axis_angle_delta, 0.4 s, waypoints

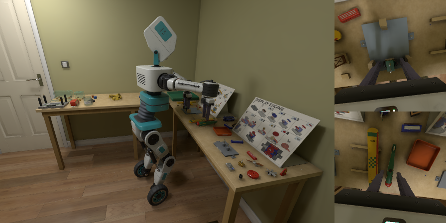R 343 -324 78, 0 0 -100, -29 -96 0, 48. L 403 7 30, 0 0 -100, -30 -95 0, 70. Base. Camera -490 -1144 563, 47 81 -36, 87 -50 2

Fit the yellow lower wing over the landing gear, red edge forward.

right position: 0.0 0.0 0.0
left position: 0.3 0.5 6.4
